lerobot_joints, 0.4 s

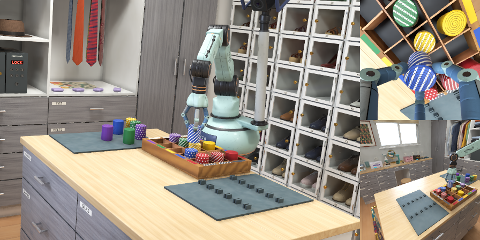R joints -39 35 80 -5 61 -75, 448 356 163, 0 -1 -100, -43 90 -1, 47, tips 0 -31 146, 26 16 146, -28 16 146. Torso joints 299. Base. Camera 1680 1922 601, -58 -79 -20, -81 57 10
{"j1.pos": -38.6, "j2.pos": 34.7, "j3.pos": 79.7, "j4.pos": -4.7, "j5.pos": 61.2, "j6.pos": -74.7, "grip.pos": 33, "thumb_x.pos": 0.0, "thumb_y.pos": -30.9, "thumb_z.pos": 145.7, "index_x.pos": 26.4, "index_y.pos": 16.0, "index_z.pos": 145.8, "middle_x.pos": -28.5, "middle_y.pos": 16.2, "middle_z.pos": 145.9, "t1.pos": 299.0, "forward.pos": 0.0, "left.pos": 0.0, "turn_left.pos": 0.0}

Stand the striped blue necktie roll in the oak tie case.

{"j1.pos": -44.1, "j2.pos": 37.5, "j3.pos": 79.1, "j4.pos": -5.0, "j5.pos": 59.1, "j6.pos": -72.8, "grip.pos": 23, "thumb_x.pos": 0.0, "thumb_y.pos": -9.9, "thumb_z.pos": 137.1, "index_x.pos": -2.0, "index_y.pos": 0.6, "index_z.pos": 130.1, "middle_x.pos": 0.2, "middle_y.pos": -0.2, "middle_z.pos": 131.3, "t1.pos": 299.1, "forward.pos": 0.1, "left.pos": 0.0, "turn_left.pos": 0.0}
